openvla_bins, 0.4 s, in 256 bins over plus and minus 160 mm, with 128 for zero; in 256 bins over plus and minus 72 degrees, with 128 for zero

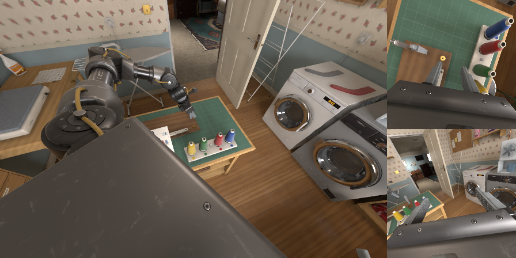R 482 327 312, 26 -74 62, 97 21 -15, 110. L -6 -101 816, 36 41 84, 41 74 -54, 45. Base. Head 43 54. Camera 1612, 0 -59 -81

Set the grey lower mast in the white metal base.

128 128 128 128 128 128 255 120 62 158 129 132 130 105 128 128 128 128 128
